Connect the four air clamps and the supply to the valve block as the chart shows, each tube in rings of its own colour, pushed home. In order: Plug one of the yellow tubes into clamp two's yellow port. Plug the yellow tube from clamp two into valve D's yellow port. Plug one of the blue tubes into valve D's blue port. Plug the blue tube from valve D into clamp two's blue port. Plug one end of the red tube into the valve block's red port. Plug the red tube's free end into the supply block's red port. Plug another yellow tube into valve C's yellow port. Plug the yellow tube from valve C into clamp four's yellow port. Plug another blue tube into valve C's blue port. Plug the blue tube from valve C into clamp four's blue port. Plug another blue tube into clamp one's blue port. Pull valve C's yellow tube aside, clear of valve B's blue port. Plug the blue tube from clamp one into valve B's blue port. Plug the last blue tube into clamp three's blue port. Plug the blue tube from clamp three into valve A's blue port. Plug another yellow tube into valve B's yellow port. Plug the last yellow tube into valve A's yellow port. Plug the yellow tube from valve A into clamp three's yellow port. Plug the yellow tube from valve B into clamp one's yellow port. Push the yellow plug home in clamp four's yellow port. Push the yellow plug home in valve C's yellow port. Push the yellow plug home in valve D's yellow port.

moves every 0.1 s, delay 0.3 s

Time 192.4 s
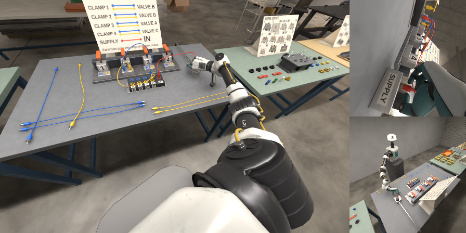C555 R537610441484536592401492486014t517526606i517566608m507544566r490541559l478541553e573586321

R502492485m500500502r500500502
R501490482499499500500r500500502
R495484483496497501500l501500501
R487478486493494503500
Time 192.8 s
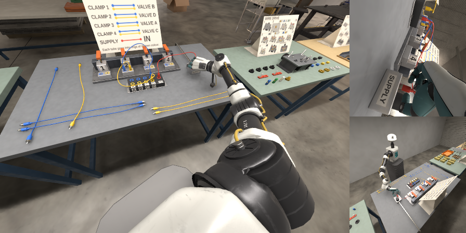C555 R537609439484536592401492487014t517527606i517567608m506543573r490541564l478540557e575586319

R478473485488491503500
R471470482484489504500l500499501
R465466478480489503500
R460461475477489503500
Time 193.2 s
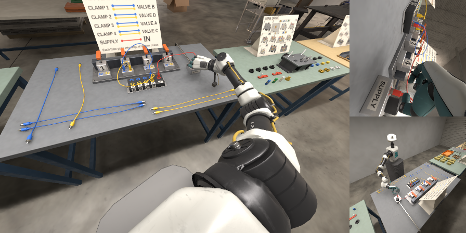C555 R535604433480540589402489483013t517527606i517567608m506543574r490541566l479540559e582582316

R456460474477491502500
R453462475478494502500
R450469477480496501500
R450478479482498500500
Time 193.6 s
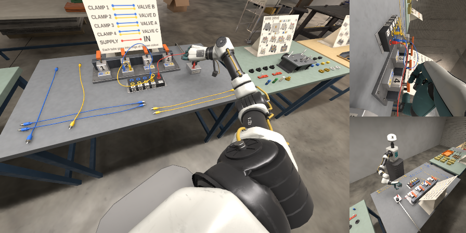C555 R521592424465561571406479472013t517527606i517567608m506543574r490541566l479539560e576580322

R452489481484500499500
R457496483486501499500
R465502485488501499500
R472503487490501498500
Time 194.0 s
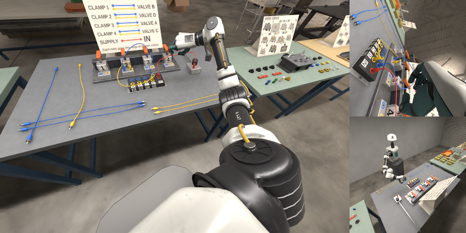C555 R501580414460578548408469474013t517527606i517567608m506543574r490541566l479539560e559581330

R484502491
hold
hold
hold
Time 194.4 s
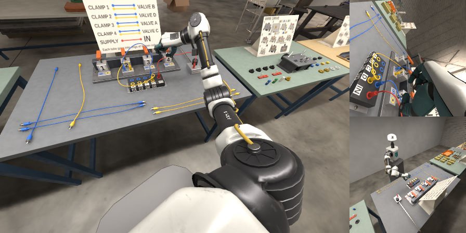C555 R486581407463587533407467481013t517527606i517567608m506543574r490541566l479539560e545584332

hold
hold
R499499499
hold
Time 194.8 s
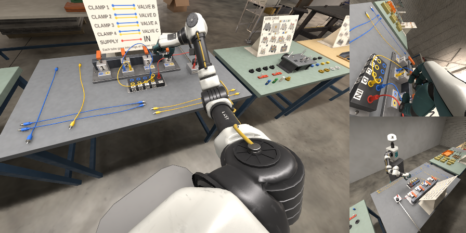C555 R484581407463587533407468482013t517527606i517567608m506543574r490541566l479539560e544584331

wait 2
B500500504
B499501517
B498502535
B498502551
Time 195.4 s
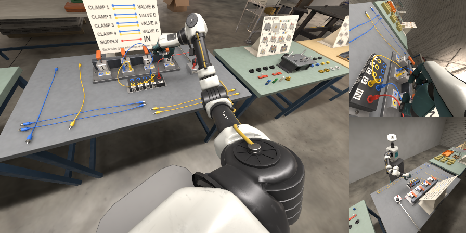C555 R484581407463587533407468482013t517527606i517567608m506543574r490541566l479539560e544584331

B497502561
B497503566
B497503563
R500498498500500500500 B498502554
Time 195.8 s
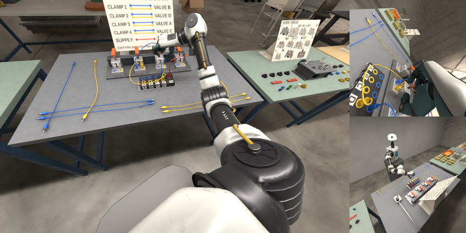C555 R484581407463587533407467482013t517527606i517567608m506543574r490541566l479539560e546584331

R501498498 B498502541
B499501522
hold
hold
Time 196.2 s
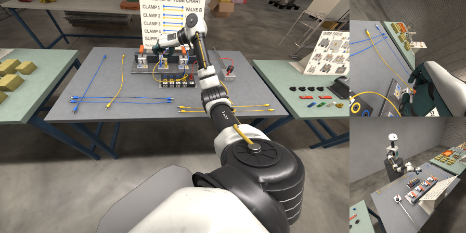C555 R484581407463587532407468482013t517527606i517567608m506543574r490541566l479539560e546584331

hold
hold
hold
hold
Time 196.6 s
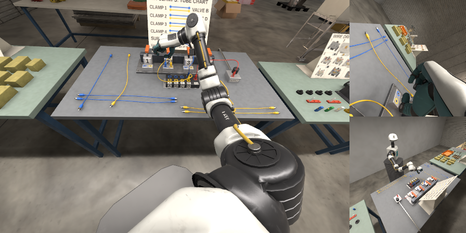C555 R484581407463587532407468482013t517527606i517567608m506543574r490541566l479539560e544584331

hold
R488499494496501499500
R474499489492501499500
R460499484489501499500
R454500482487502498500
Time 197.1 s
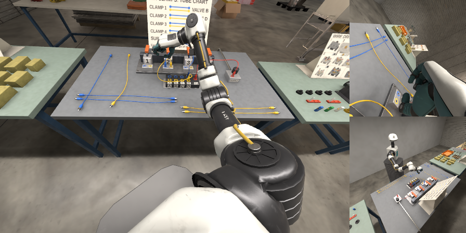C555 R484581407463587532407467482013t517527606i517567608m506543574r490541566l479539560e544584332

R449504478485502498500
R446509474482503497500
R448518471480504495500
R452525470479505494500
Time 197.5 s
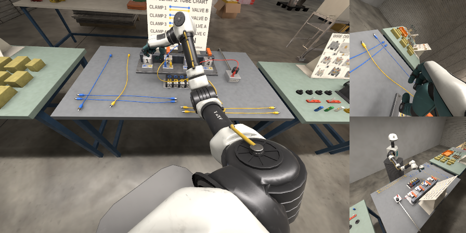C555 R470582401465592520406467488013t517527606i517567608m506543574r490541566l479539560e531585332

R458533469478505492500
R462537469478506491500
R466536469479506491500
R469533470481506492500
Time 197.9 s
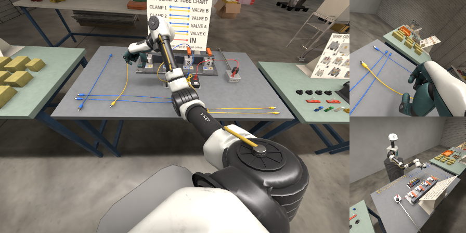C555 R449590389471596495404472502013t517527606i517567608m506543574r490541566l479539560e513586328

R474528474484505493500
R477524476486505493500
R481519479489504494500
R485514483491504495500
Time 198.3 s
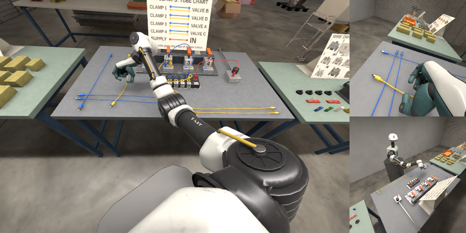C555 R435605376482593467402487517013t517527606i517567608m506543574r490541566l479539560e501588321

R491507490
R497501496
hold
R500498498500500500500
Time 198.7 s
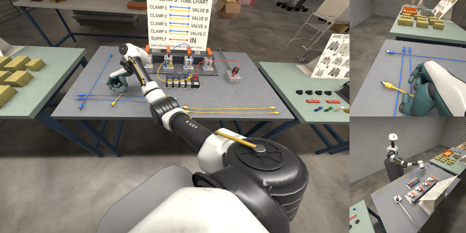C555 R427614367487587452403499524013t517527606i517567608m506543574r490541566l479539560e495588318

R500498497
R497501490
R494504481
R492508475500501500500
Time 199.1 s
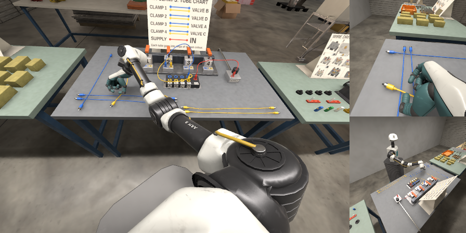C555 R426615366487586451403500525013t517527606i517567608m506543574r490541566l479539560e494589317

R492512475
R494515481500501500500
R497516489t501505500i501495500
R499514495
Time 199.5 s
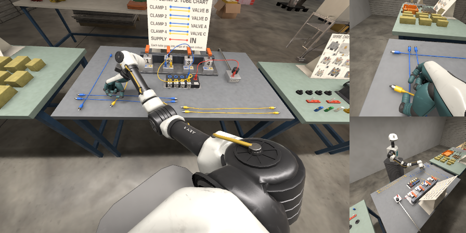C555 R424618359487586451403500526013t517527606i517567608m506543574r490541566l479539560e494594312

R500510497i500495500
R500504499t500502500i500495500
Ri501495500
Rt500501500i501495500
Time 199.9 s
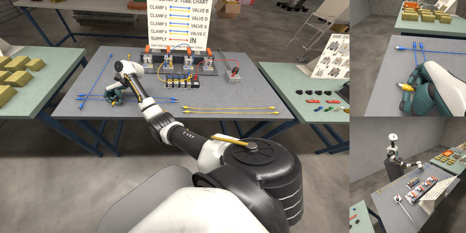C555 R423625355487586451404500527007t518531606i518563608m506543574r490541566l479539560e494600307

Rt500503500i501495500
Rt500503498i500496498
R500501498t501511495i502489494m500500497r500500498l500501498
Rt501518490i503483489r500500497l501500497
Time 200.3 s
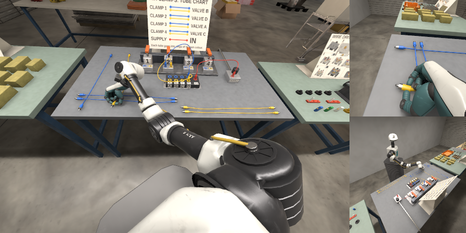C555 R422625356486586452404500527004t518532606i519558608m506543574r490541566l479539560e494600308

Rt502520489i503482488m500500497l501501497
Rm500500497r500500497l501501497
Ri503482488m500500497r500500497
Rm500500497l500500498
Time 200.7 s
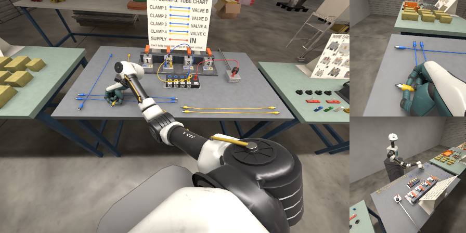C555 R422625356486586452404500527001t518534606i520556607m506544571r490541564l479539557e493600307

Rm500500497r500500497l500500498
hold
Rt502520488m500500497r500501497l500501498
R500496499
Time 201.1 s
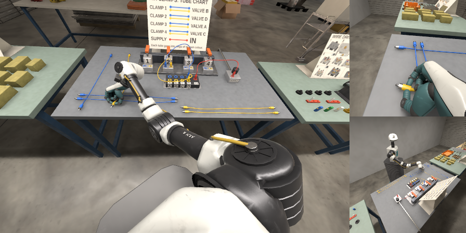C555 R422625356487586452404500526001t518534606i519557607m506544568r490541561l479540555e493600308

R500488501m500500497l500501498
R499477505502501501500t502518489i503483489m500501498r499501498
R498467510505502503500t502514492i503486492m500501498l500501498
R497461516507503504500t501509495i502490495
R495455526510504505500i502491495m500501499r500501499
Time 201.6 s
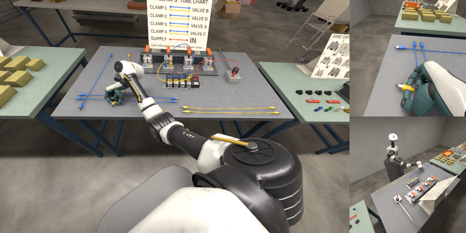C555 R422624356487586451404500527001t518535606i519557608m506544564r490541557l479541552e493599308

R495452533513506507500
R495451537516507508500
R496450539517507508500
R496449538517507509500t501510495i501490494l500500501
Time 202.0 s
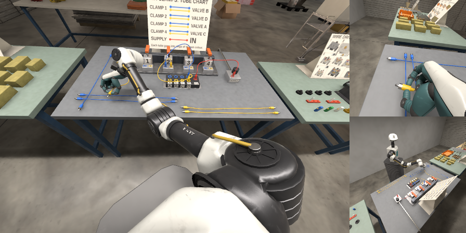C555 R421609363480590460405492530002t518534606i520557608m506545562r490542556l478542550e492594312

R497448537517507509500t501512494i501488493m500500501
R498447536517507509500t501515492i501486491
R498446535518507509500t501513493i500488493
R497446533518507509500t502515492i502486492
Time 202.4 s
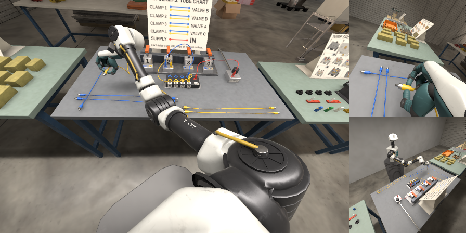C555 R418589381466593484410473535002t518534606i520557608m506545562r490543555l478542550e491584318

R497445533518508510500t502516490i501484490
R499445532519508510500t503518489i501483489
R500446530519508509500t503520488i504482488
R501444529519508509500
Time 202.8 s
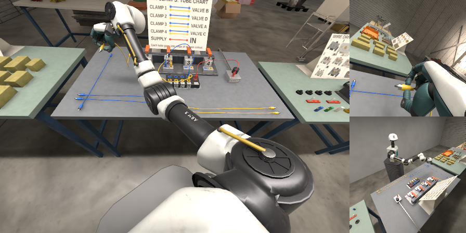C555 R417567397454588510418454535002t517534606i521557608m506545563r490543556l478542551e491573322

R502446526519508509500
R504451522517508508500
R505459517515508507500
R505466513512507506500
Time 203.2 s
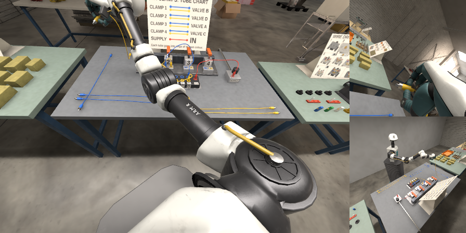C555 R416544412446575538429435528002t518534606i519556608m506545563r490543556l478542551e490561325

R504472510510505505500
R505474508509504504500t502516490i503485490m500500499
R506475506508505504500t501512494i502489494r500501499l500500499
R507472506509505504500t501509495i501491495
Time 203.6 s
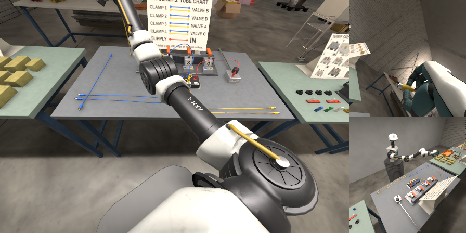C555 R418526421444559558439423520002t518534606i519556608m506545563r490543556l478542551e490554326

R508467507511506505500
R510461507512507505500i502491495l501500500
R508458504513508505500
R503459497513507505500
